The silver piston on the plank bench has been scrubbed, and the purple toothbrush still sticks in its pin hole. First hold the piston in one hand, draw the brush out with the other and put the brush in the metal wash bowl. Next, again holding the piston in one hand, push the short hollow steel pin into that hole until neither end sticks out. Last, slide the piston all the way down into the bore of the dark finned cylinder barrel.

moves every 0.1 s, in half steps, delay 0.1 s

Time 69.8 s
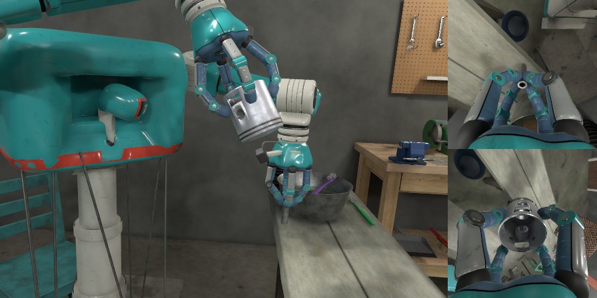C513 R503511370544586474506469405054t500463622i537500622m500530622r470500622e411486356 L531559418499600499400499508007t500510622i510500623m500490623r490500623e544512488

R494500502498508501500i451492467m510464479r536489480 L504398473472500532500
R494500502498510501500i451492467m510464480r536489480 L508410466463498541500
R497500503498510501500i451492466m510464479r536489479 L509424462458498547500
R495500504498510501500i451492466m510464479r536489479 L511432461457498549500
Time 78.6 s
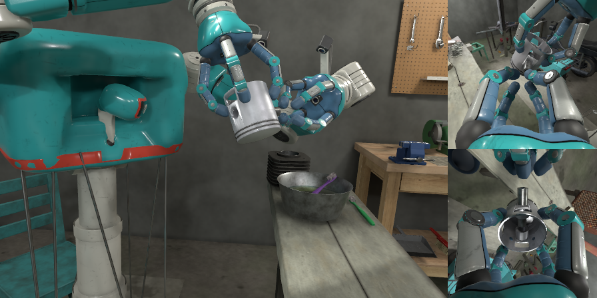C513 R503511370534586462486465407054t500463622i537500622m500530622r470500622e416484361 L521515380434519427437432539012t500512623i513500623m500487624r488500624e536531483

Ri451492467m510464479r536489479 Lt500495500i495500500m500506500r506500500
Ri451492467m510464479r536489479 Lt500495500i495500500m500507499r506500499
Ri451492467m510464479r536489480 Lt500495500i494500500m500507499r506500499
Ri451492467m510464479r536489480 Lt500495500i494500500
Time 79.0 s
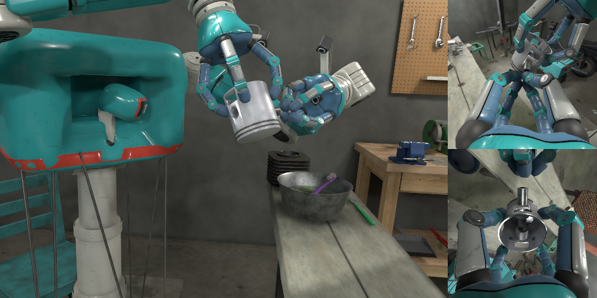C513 R503511370534586462486465407054t500463622i537500622m500530622r470500622e416484361 L521515380434519427437432539003t500508624i509500624m500492624r492500624e536531483

Ri451492467m510464479r536489480 Lt500495497i493500496m500508496r508500496
Ri451492467m510464479r536489479 Lt500493496i491500495m500510495r510500495
Ri451492467m510464479r536489479 L493500498t500494496
Ri451492467m510464479r536489479 L488500495t500493497r510500496
Ri451492467m510464479r536489480 L485502492
